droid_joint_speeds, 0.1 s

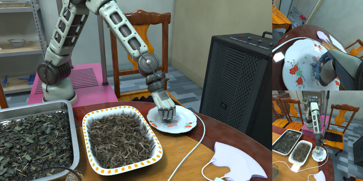R joints -51 28 -15 105 -41 15 65, 823 340 4, 4 2 -100, 98 21 5, 0, tips 15 32 90, 17 42 91, 6 37 54, -8 34 50, -18 34 44. Camera 1377 40 451, -84 27 -46, 31 95 0

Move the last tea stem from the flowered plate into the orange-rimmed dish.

[0.06, -0.06, 0.08, -0.04, 0.05, 0.09, -0.08, 1.00, 0.000, 0.000, 0.000, 0.000, 0.000, 0.000, 0.000, 0.000, 0.000, 0.000, 0.000, 0.000, 0.000, 0.000, 0.000]
